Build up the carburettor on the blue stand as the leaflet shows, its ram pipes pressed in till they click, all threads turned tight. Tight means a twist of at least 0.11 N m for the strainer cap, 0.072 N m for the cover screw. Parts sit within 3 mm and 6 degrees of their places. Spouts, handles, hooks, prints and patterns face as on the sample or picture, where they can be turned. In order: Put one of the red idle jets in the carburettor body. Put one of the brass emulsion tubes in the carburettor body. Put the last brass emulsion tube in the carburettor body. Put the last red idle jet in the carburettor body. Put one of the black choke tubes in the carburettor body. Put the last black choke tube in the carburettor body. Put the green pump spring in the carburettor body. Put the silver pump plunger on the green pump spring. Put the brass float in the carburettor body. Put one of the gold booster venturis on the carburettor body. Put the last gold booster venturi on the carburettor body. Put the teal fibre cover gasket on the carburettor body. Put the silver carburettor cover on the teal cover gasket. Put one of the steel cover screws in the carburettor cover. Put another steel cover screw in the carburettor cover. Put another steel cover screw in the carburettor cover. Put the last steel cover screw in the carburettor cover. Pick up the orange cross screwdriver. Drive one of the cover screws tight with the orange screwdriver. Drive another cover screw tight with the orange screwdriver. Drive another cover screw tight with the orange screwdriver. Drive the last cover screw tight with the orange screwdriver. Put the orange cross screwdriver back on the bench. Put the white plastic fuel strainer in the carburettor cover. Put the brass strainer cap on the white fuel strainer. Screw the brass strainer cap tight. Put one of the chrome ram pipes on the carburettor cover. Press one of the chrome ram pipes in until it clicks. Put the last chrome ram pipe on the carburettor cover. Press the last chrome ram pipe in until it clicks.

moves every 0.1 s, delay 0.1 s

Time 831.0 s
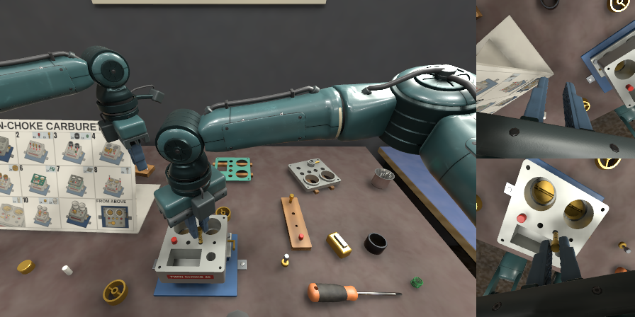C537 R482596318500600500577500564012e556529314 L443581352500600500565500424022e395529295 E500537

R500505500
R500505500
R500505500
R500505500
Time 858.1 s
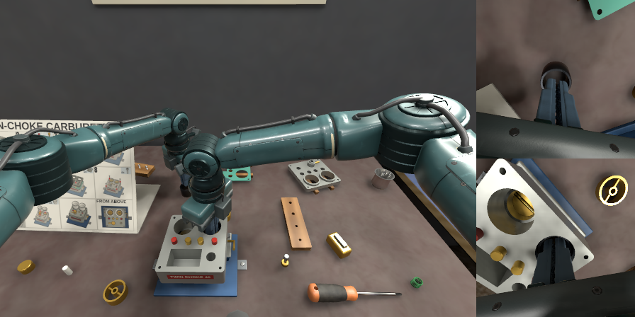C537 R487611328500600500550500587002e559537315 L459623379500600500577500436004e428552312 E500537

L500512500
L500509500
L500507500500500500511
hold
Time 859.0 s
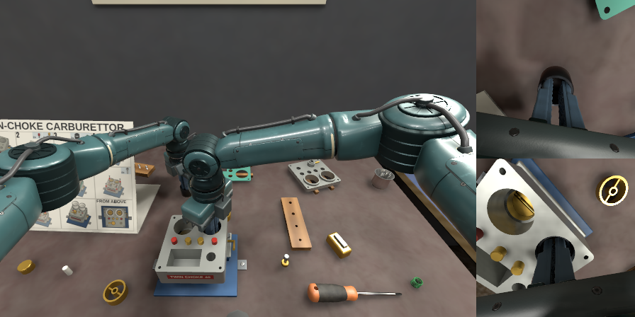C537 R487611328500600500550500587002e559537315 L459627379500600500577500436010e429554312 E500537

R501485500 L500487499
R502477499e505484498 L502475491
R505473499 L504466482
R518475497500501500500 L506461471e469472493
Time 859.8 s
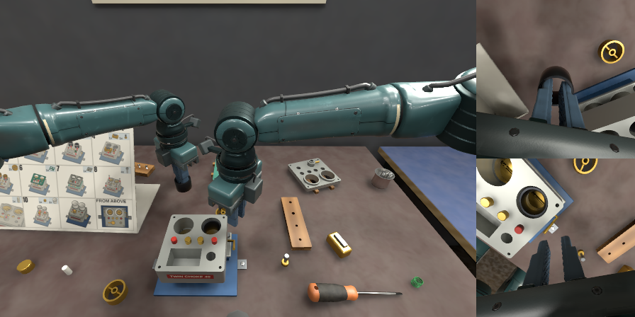C537 R507596324500600500555500584026e581527310 L464600357500600501577500436010e409537306 E500537

R560508489500508500500 L511472448
R559511490500508499500 L511485448499500501500
R559513490500509499500e550506469 L510497451e489493492
R558515490499509500500e547508465 L507510463
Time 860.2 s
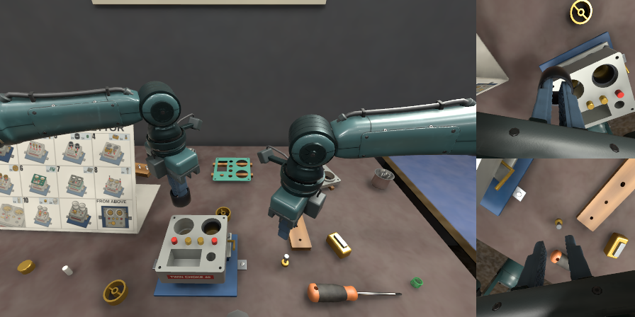C537 R534600320500600501565500576026e605529299 L469592334500600501577501436010e402532301 E500537

R557516490499509500500e545511461 L505517476
R557518491500509499500e539513459 L503517489
R557519491500510499500e536514455 L501512497
R557519491500509500500e533514451 L500506500
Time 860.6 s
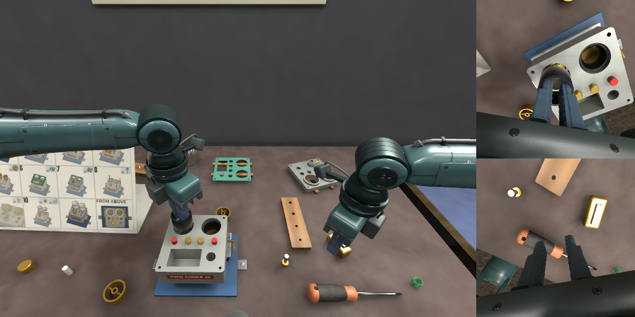C537 R560608315500600500576500566026e624535280 L471599328500600500577500436010e401534301 E500537

R556519491500508500500
R556520490500508499500 L500500500
R557520490500508499500
R554517492500507499500
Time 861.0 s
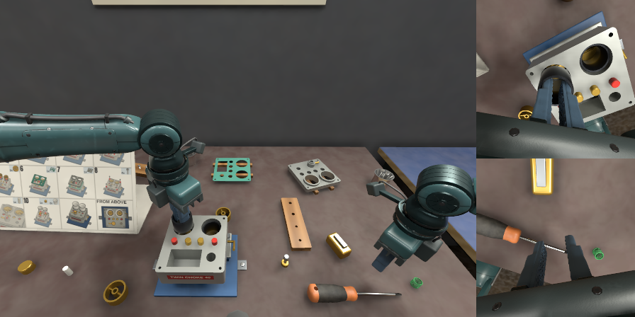C537 R585617311499600500583500556026e634542258 L471600328500600500577500436010e401534301 E500537

R550516492500506499500
R537511494500504499500
R523507496
R510503499
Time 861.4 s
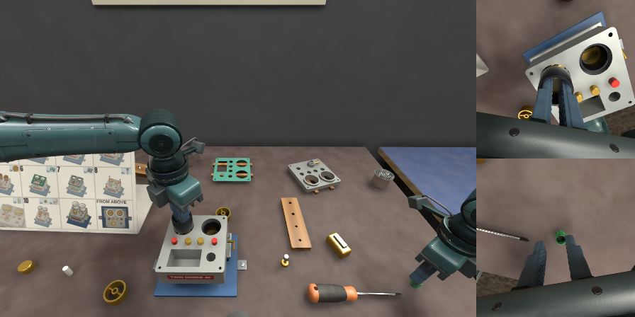C537 R601622308500600500586500551026e636544246 L471600328500600500577500436010e401534301 E500537

hold
hold
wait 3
L500501500
L500503500
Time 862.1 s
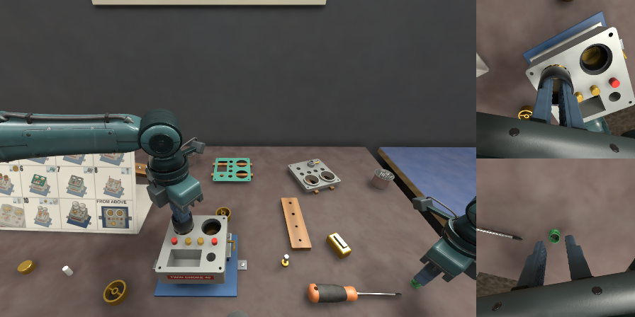C537 R602622308500600500586500551026e636544245 L471600328500600500577500436010e402534301 E500537

L500505499
L500505499
L500505500
L500505500
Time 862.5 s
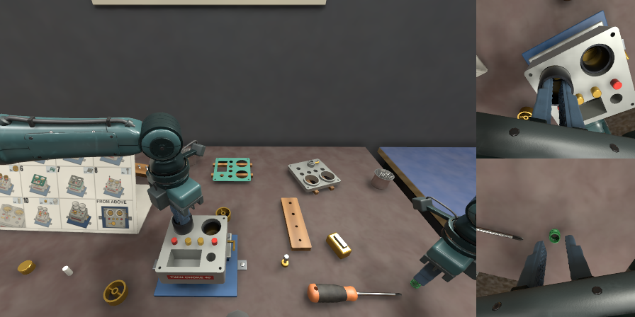C537 R602622308500600500586500551026e636544245 L471602328500600500577500436010e402536301 E500537

L500506500
L500505500
L500505500
L500505500
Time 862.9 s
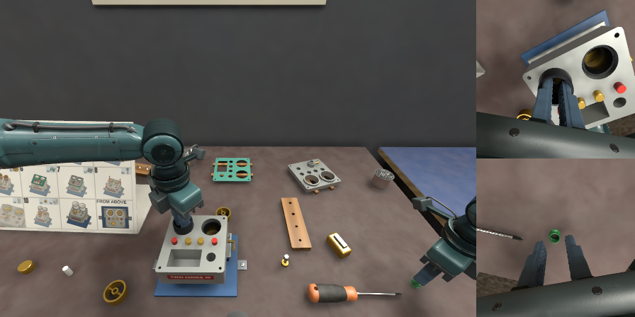C537 R602622308500600500586500551026e636544245 L471604328500600500577500436010e402537301 E500537

L500505500
L500505500
L500506500
L500506500
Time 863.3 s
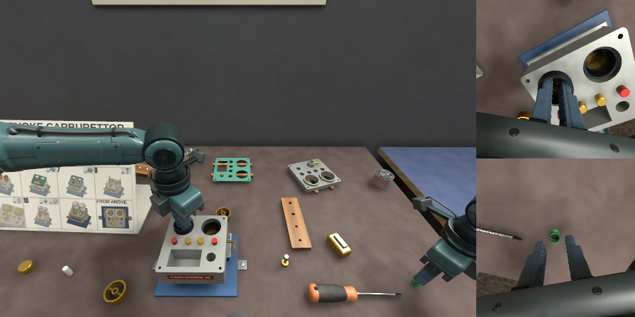C537 R602622308500600500586500551026e636544245 L471607328500600500577500436010e402538301 E500537

L500505500
L500505500
L500505500
L500505500
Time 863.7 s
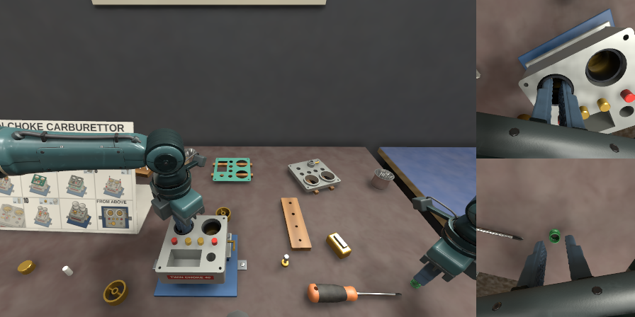C537 R602622308500600500586500551026e636544245 L470609328500600500577500436010e402539302 E500537

L500504500
L500504500
hold
hold
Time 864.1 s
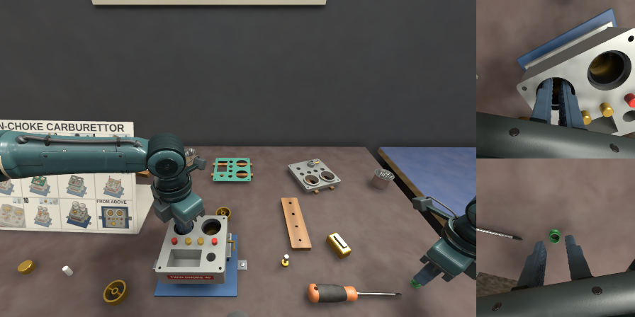C537 R602622308500600500586500551026e636544245 L470611328500600500577500436010e402540302 E500537

R500504500 L500500500500500500496
R499508500
R499512500
R500513499500501500500
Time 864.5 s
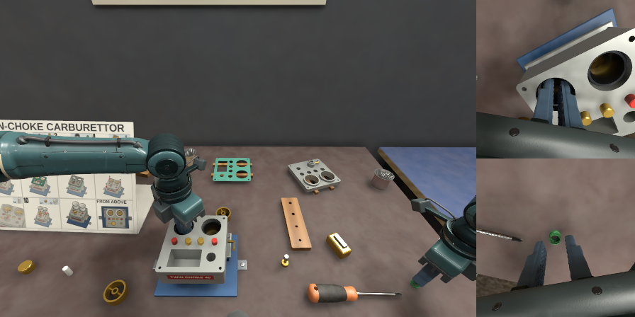C537 R602625308500600500586500551026e636545247 L471611328500600500577500436003e402540302 E500537

R500510500
R500507500
hold
R500501500
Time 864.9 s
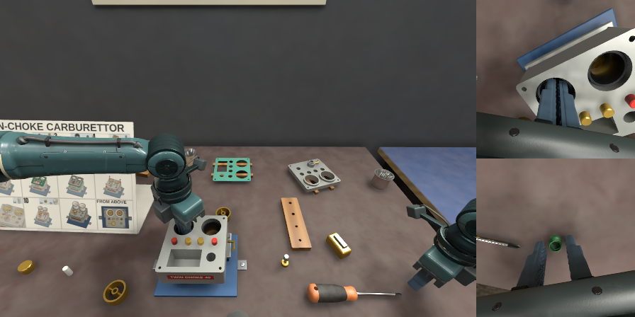C537 R602629308500600500587500550026e636545248 L470611328500600500577500436003e402540302 E500537

R500500500500500500485
hold
hold
hold
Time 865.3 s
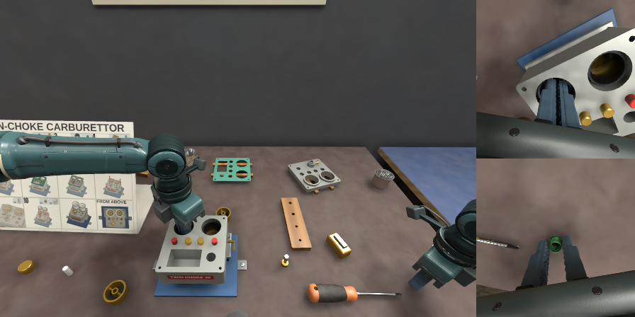C537 R602629308500600500587500550016e636545248 L470611328500600500577500436003e402540302 E500537

hold
R500500500500500500495
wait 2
R500494500 L500492500
R498487500 L500484500
R488477500 L497478500
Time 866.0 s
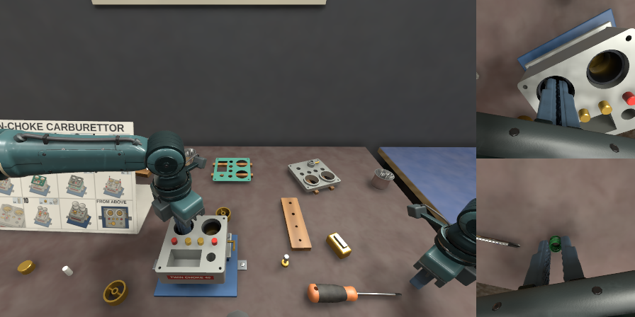C537 R601626308500600500587500550016e636545247 L471608328500600500577500436003e402539301 E500537

R476470500 L492477501
R462469500 L476483505
R450471501 L459492507500500500519e473496478
R444475500e491486540 L451507508e469502473
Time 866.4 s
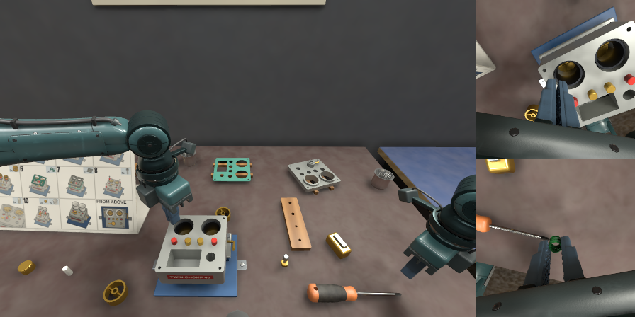C537 R585613308501600500587499550016e635543254 L460600330500600500577500436007e394536295 E500537

R444478500e486482546 L453519508e475508476
R443479501e479481551 L464520506
R443481502499500501500e475483551 L479514504
R442482502e469483551 L490508502
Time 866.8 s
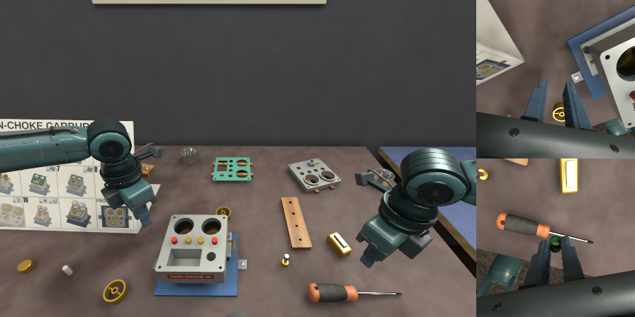C537 R560603309501600500587499550016e626534276 L444607332500600500577500436022e386538287 E500537

R442483502e462481549
R442483502
R441483502
R441485502
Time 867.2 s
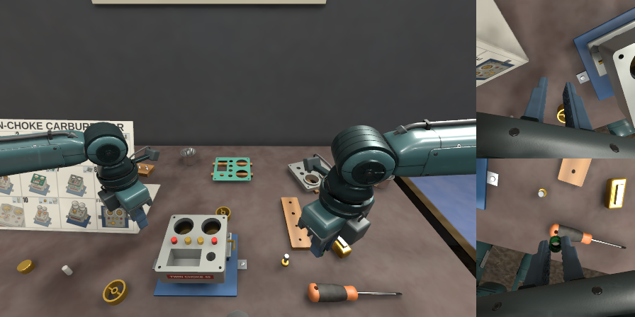C537 R534595310501600500587499550016e607526297 L444608332500600500577500436022e385538287 E500537

R441487502e446487532
R441490502e444489526
R440495501e443494522
R440502500e442500518
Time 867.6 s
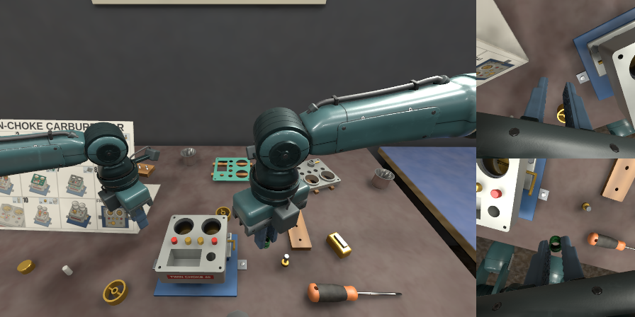C537 R508591310501600500587499550016e581522309 L444608332500600500577500436022e385538287 E500537

R445509500e446505513
R460517501e460511509
R477522501e475512505
R490519501
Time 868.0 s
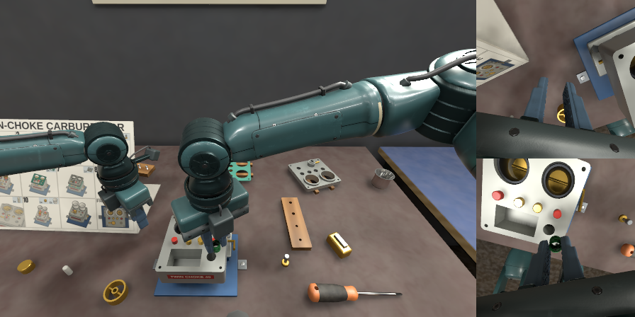C537 R489597310501600500587499550016e563525313 L444608332500600500577500436022e386538287 E500537

R497512500
R500506500
hold
hold
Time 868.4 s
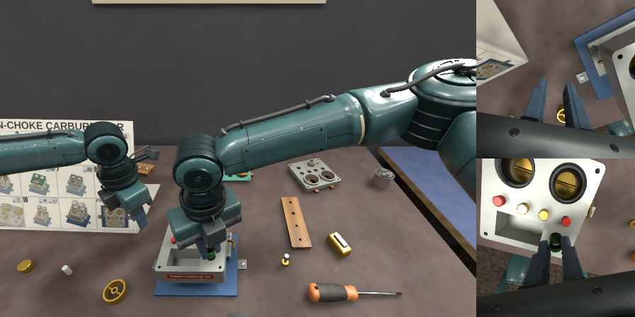C537 R488600310500600501587500550016e561527314 L444607332500600500577500436022e385538287 E500537

hold
R501501500
R500502500
R500504501
R500505501
R500505500
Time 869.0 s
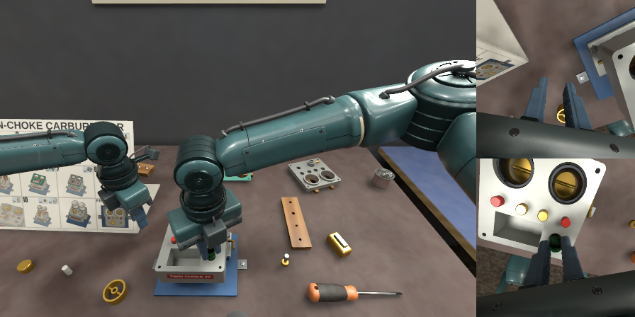C537 R489602310500600500587500550016e562528314 L444607332500600500577500436022e385538287 E500537

R500500500
hold
hold
hold
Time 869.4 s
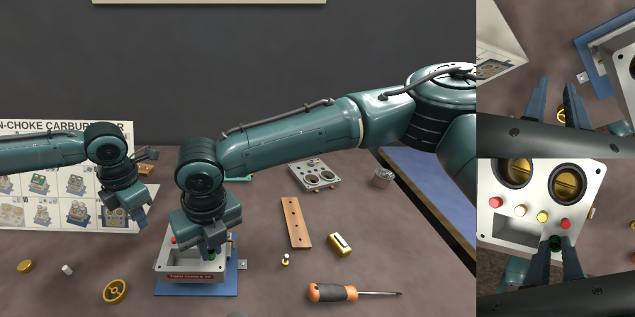C537 R489602310500600500587500550016e561528314 L444607332500600500577500436022e385538287 E500537

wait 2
R500498499
R499495499501500501500
R499495499502500502500
R499496500503500503500
hold
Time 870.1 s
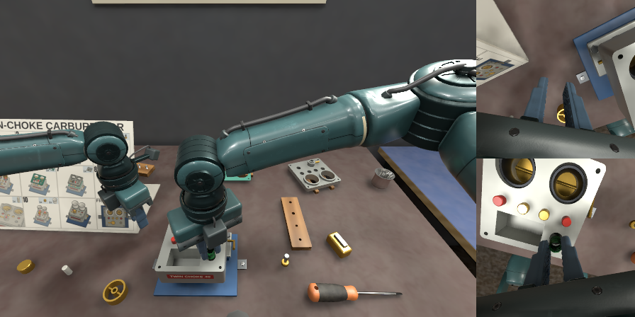C537 R488600310498600503587500550016e563527313 L444607332500600500577500436022e385538287 E500537

R500499500501500501500
hold
hold
R500501500
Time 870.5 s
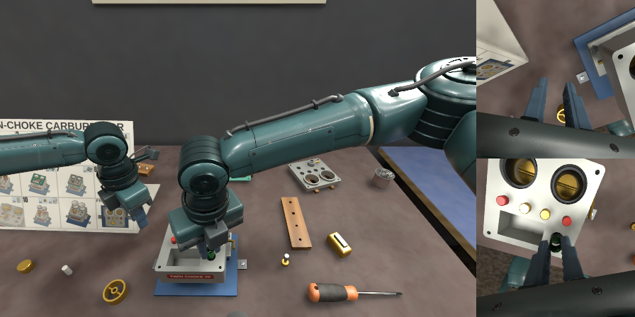C537 R488600310496600504587501550016e563526313 L444607332500600500577500436022e385538287 E500537

R500502500
R501504501
R501505501
R500505500
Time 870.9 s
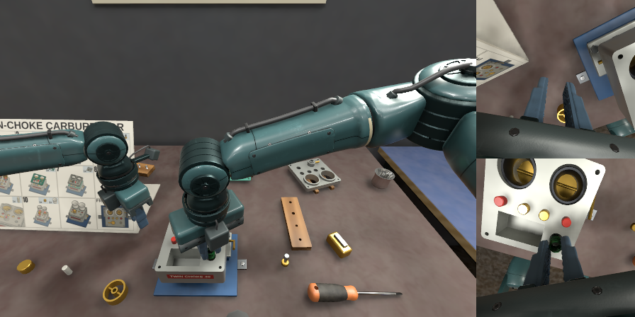C537 R489601310496600504587501550016e563527314 L444607332500600500577500436022e385538287 E500537

R499506500
R500506500
R500505500
R500504500
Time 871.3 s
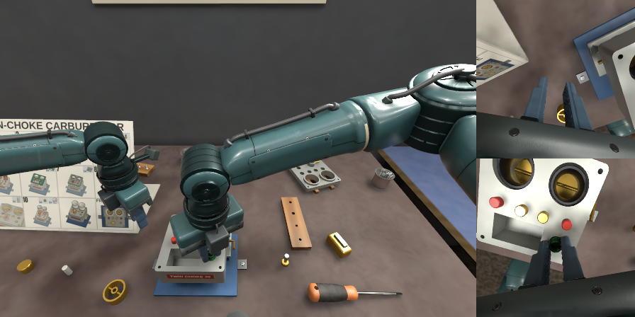C537 R488604310496600504587501550016e563529314 L444607332500600500577500436022e385538287 E500537

hold
hold
hold
R500500500500500500510
R500500500500500500505
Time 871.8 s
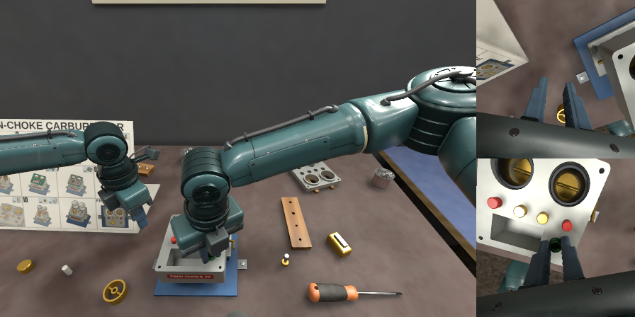C537 R488604310496600504587501550016e563529314 L444607332500600500577500436022e385538287 E500537

hold
hold
R500497500
R500492500
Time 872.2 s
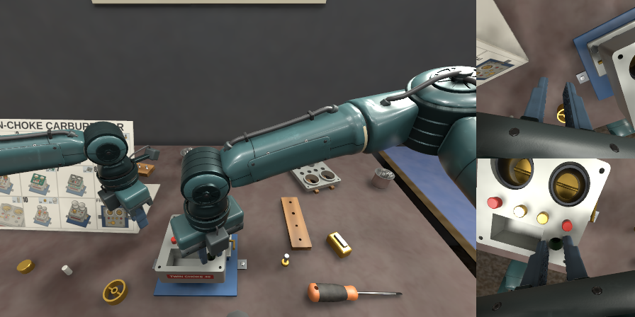C537 R488604310496600504587501550021e563529314 L444607332500600500577500436022e385538287 E500537

R504485502
R509478505
R520477512
R534482521500501499500e535489492
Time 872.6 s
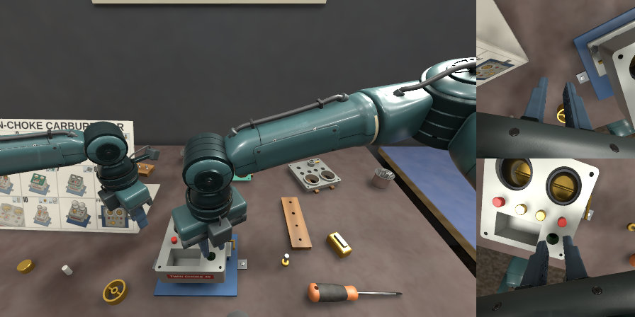C537 R491597312496600504587501550021e569525313 L444607332500600500577500436022e386538287 E500537

R545490528 L503498499
R549498530499502499500 L509493498
R550506530499503499500 L520486495
R551512530499504499500 L532480492
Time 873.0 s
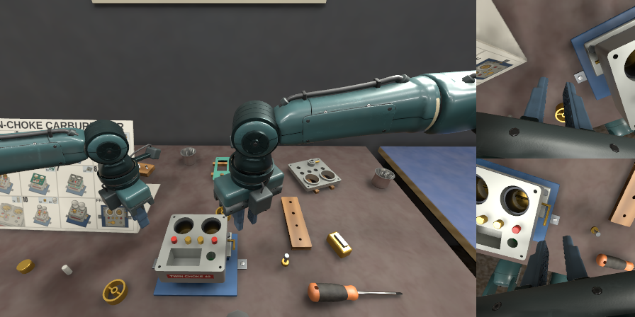C537 R511593324497600503588501548021e588525308 L447605332500600500577500436022e387537289 E500537

R550515529499504499500e534509486 L543478490
R549516528499504499500e529507486 L550480489
R549516528499504499500 L554486490
R550516529499504499500 L557493491e543491528
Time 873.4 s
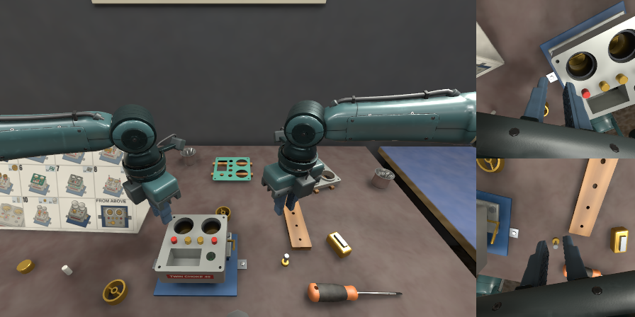C537 R533600337499600501591501542021e601530302 L466596327500600500577501436022e400533300 E500537

R548515528499503499500 L557500492e547494526
R545513527500503499500 L557506492
R536510522500502499500 L556512493
R524506515 L555516494
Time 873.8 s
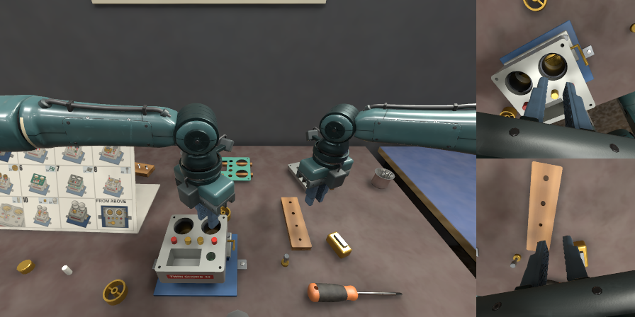C537 R554606349500600500593500538021e607535298 L492597324499600500577501436022e422533310 E500537

R513503508 L553521494
R505501503 L553525494e552513508
L549527495e549515504
L544528495e545518500
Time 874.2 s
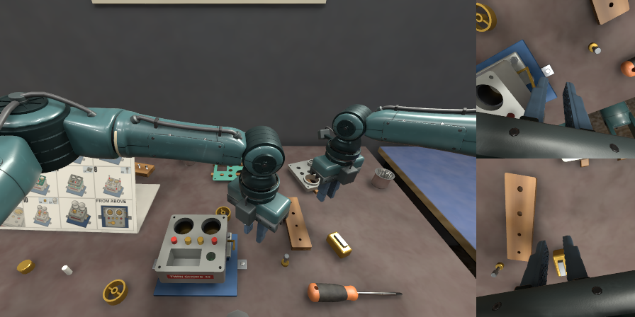C537 R559608352500600500593500538021e608535297 L516607321499600500577501436022e445539314 E500537

Re499498500 L534525496e535515499
L523518498
L512509500
hold
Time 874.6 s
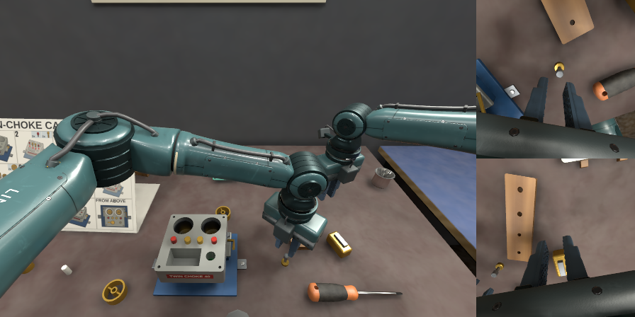C537 R559607352500600500593500538021e608535297 L529616320499600500577501436022e457544314 E500537

hold
L500500500
hold
L500501500
L499504501
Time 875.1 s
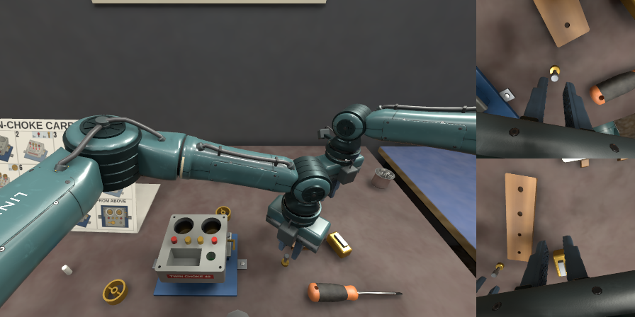C537 R559607352500600500593500538021e608535297 L530617320500600500577500436022e457544314 E500537

L499508501
L500511501
L500512501
L500511500
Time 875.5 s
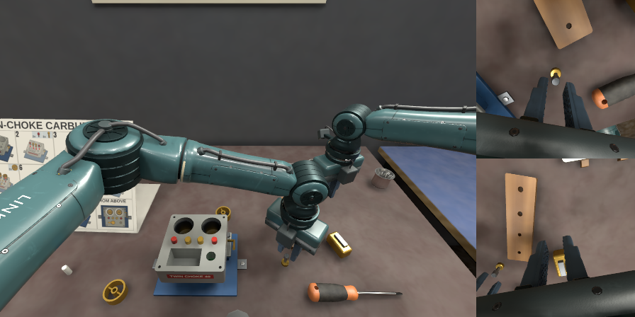C537 R559607352500600500593500538021e608535297 L530620320500600500577501436022e457547313 E500537

L500509500
L500506500
L500504500
hold
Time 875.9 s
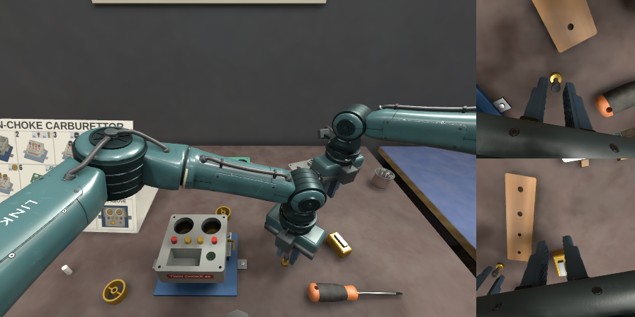C537 R559607352500600500593500538021e608535297 L530624320500600500577501436022e458549313 E500537

hold
L500500500500500500486
hold
hold
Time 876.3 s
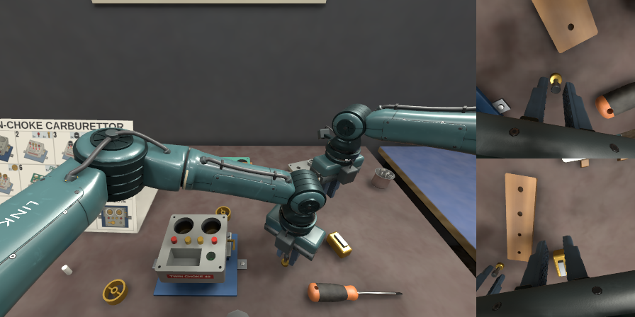C537 R559607352500600500593500538021e608535297 L530624320500600501577501436013e458549313 E500537

hold
hold
hold
L500494500
L498486500
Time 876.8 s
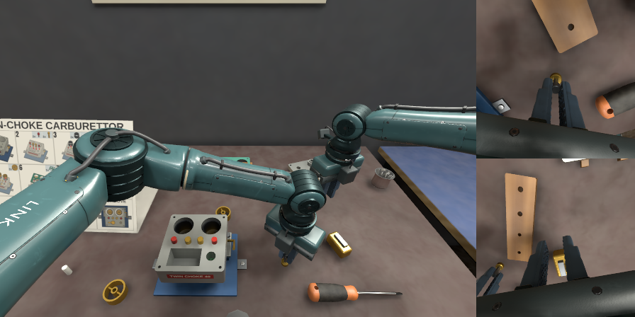C537 R559607352500600500593500538021e608535297 L530623320500600500577500436011e458548313 E500537

L490473498
Re500499500 L480462495e476475503
L468457492e465470502
L460457491e457473500
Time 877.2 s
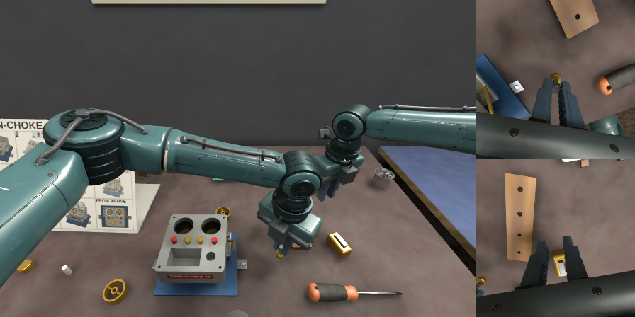C537 R559607352500600500593500538021e608534297 L521608318500600501577500436011e448538314 E500537

L455457490e452474496
L453461489e452477492
L450471488e450483488
L452484489e453490486
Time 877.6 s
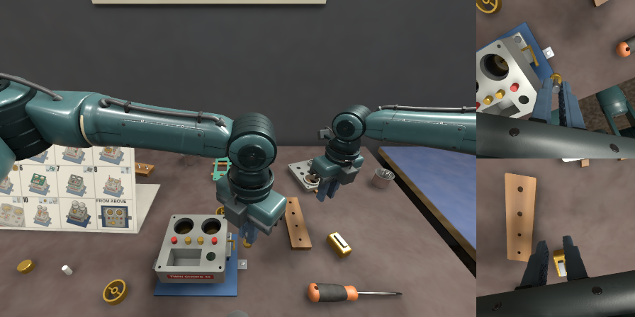C537 R559608352500600500593500538021e608534297 L501592313500600501577500436011e426529311 E500537

L461501490
L472513493
L486515497
L496512499
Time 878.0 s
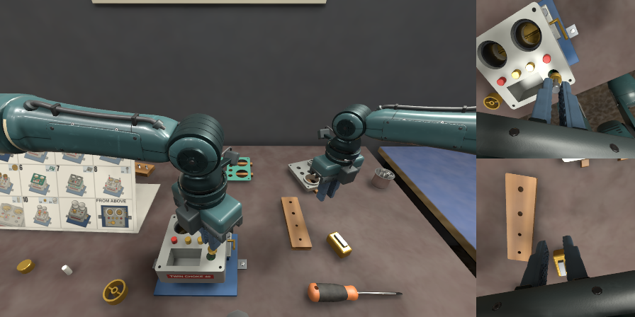C537 R559607352500600500593500538021e608534297 L488595310500600500577500436011e414531307 E500537

L500507500
L500502500
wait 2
L500501500
L500503500
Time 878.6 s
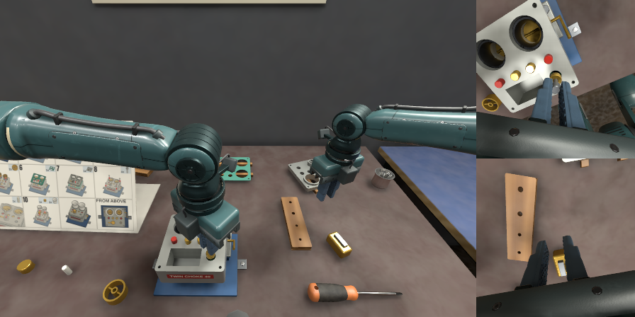C537 R559607352500600500593500538021e608534297 L488597310500600500577500436011e414532307 E500537

L500504500
L500505500
L500506500
L500506500
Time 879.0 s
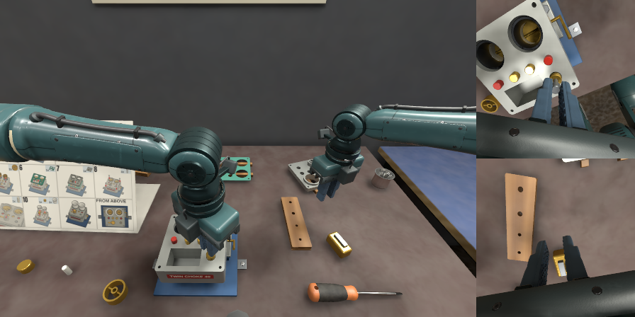C537 R559607352500600500593500538021e608534297 L488599310500600500577500436011e414533307 E500537

L500505500
L500505500
L500505500
L500505500
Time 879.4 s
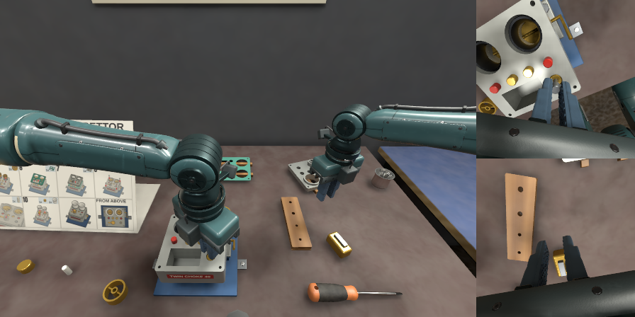C537 R559607352500600500593500538021e608534297 L488601310500600500577500436011e414534308 E500537

L500505500
L500505500
L500504500
hold
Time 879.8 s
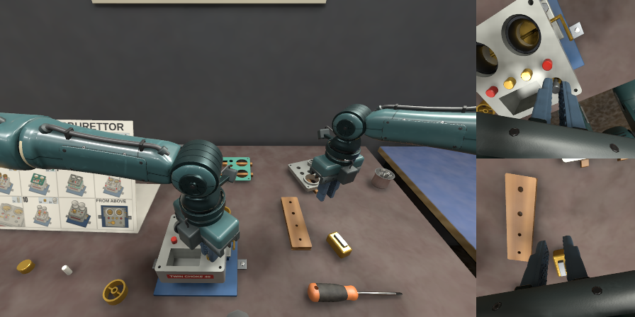C537 R559607352500600500593500538021e608534297 L488603310500600500577500436011e414535308 E500537

hold
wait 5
L500500500500500500506
hold
hold
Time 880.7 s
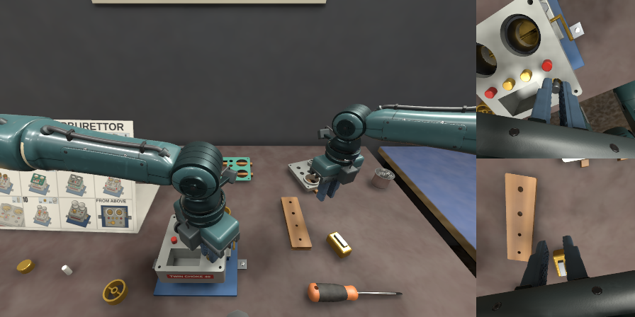C537 R559607352500600500593500538021e608534297 L488604310500600500577500436017e414535308 E500537

R501501497 L500496500
R503504491 L500491500
R506508482 L497484500500501500500
R509513471 L493478499500503500500
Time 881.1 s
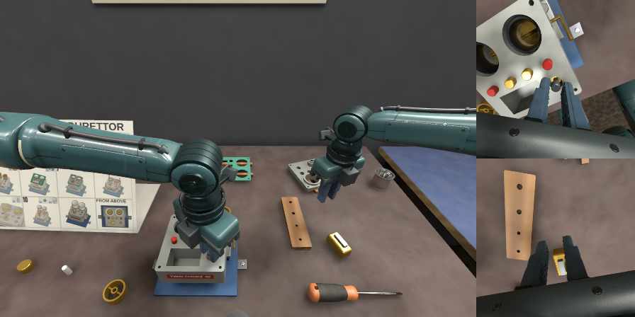C537 R560609349500600500593500538021e611535295 L488601310500600500576500436017e413533307 E500537

R511515465 L481478500500506500500
R512516463 L464481500500509500537
R509513469e517502481 L452489500500513500500
R505508480 L446500501500516500500
